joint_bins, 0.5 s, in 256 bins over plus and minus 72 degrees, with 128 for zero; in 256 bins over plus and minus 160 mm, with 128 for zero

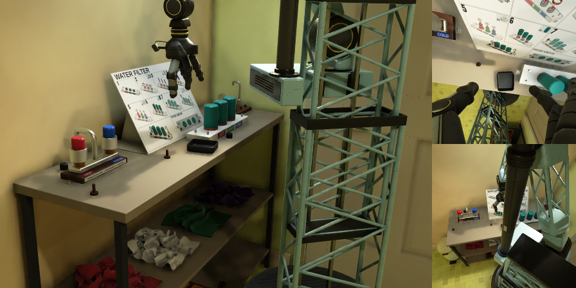R joints -87 24 -23 127 13 34 87, 264 455 1077, 2 -3 -100, 84 -55 3, 106, tips 0 -66 176, 30 124 157, 0 64 178, -30 124 157. Torso joints 637. Camera -1373 762 1400, 92 -25 -30, -25 -97 3

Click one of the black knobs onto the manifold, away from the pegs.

128 131 147 117 113 132 92 179 128 128 128 128 128 128 128 128 128 128 128 128 128
